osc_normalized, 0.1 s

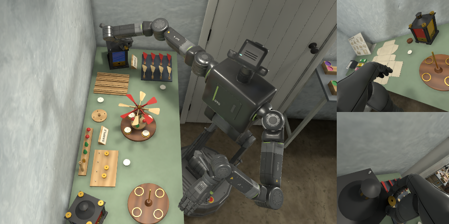R 75 -781 178, -12 0 -99, -99 2 12, 20, tips 14 30 124, 24 63 126, 7 66 126, -9 40 59, -21 39 53. L 484 202 286, 0 0 -100, -100 0 0, 96, tips 15 12 123, 21 -106 124, 4 -106 125, -13 -107 122, -28 -104 102. Base. Camera 939 375 1521, -45 -37 -81, -74 67 10

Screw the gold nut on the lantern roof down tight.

[-0.002, 0.002, 0.003, -0.002, 0.002, 0.272, 0.52, -0.002, -0.011, 0.001, 0.000, 0.000, 0.000, 0.001, 0.009, -0.002, 0.000, 0.000, 0.000, 0.000, 0.000, 0.000, -0.002, 0.002, 0.000, 0.000, 0.000, 0.000, -1.00, 0.000, 0.000, 0.000, 0.000, 0.000, 0.000, 0.000, 0.000, 0.000, 0.000, 0.000, 0.000, 0.000, 0.000, 0.000, 0.000, 0.000, 0.000]
